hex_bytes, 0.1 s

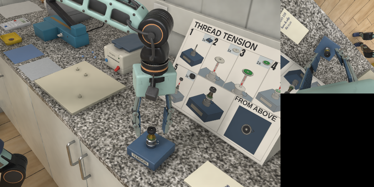R 30 517 576, -1 100 1, -99 -1 -17, 63. Base. Camera 621, 0 58 82, 100 0 0

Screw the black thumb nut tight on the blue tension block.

7FD80877B8008008008BF800800800
